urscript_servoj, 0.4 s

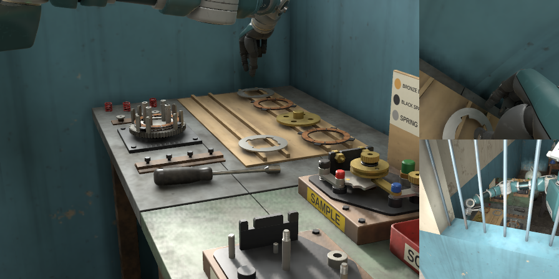R joints 79 17 -87 53 112 -53 -49, 674 47 75, 2 7 -100, 27 96 7, 18, tips 15 24 124, 15 70 125, 7 44 74, -10 40 66, -21 39 60. Torso joints 670. Base. Camera -208 -1208 411, 49 81 -33, 85 -52 -3
servoj([1.3789, 0.2887, -1.5198, 0.9252, 1.9491, -0.9205, -0.8626])
rq_move(207)
set_thumb([0.015, 0.024, 0.124])
set_index([0.015, 0.070, 0.125])
set_middle([0.007, 0.044, 0.074])
set_ring([-0.010, 0.040, 0.066])
set_little([-0.021, 0.039, 0.060])
set_torso([0.670])
set_base([0.000, 0.000, 0.0000])

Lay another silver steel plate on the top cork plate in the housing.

servoj([1.3473, 0.2120, -1.4913, 0.7753, 1.9581, -0.9344, -0.9531])
set_index([0.015, 0.069, 0.125])
set_base([0.000, 0.000, -0.0001])
